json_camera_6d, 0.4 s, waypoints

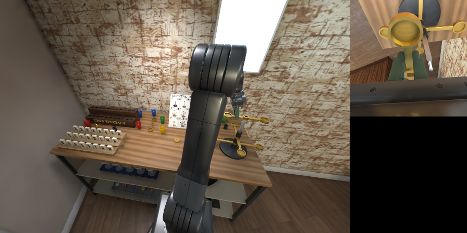R 348 -8 660, 30 82 49, 23 -56 79, 13. Base. Head 9 36. Camera 1487, 0 -81 -58
{"arm": {"position": [0.348, -0.008, 0.660], "rotation": [-0.925, 0.122, 0.359, 0.234, -0.563, 0.793], "gripper": 0.013}, "base": [0.000, 0.000, 0.000], "head": [0.149, 0.620]}

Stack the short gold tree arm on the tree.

{"arm": {"position": [0.373, -0.020, 0.656], "rotation": [-0.921, 0.118, 0.372, 0.248, -0.561, 0.790], "gripper": 0.000}, "base": [0.000, 0.000, 0.000], "head": [0.153, 0.618]}
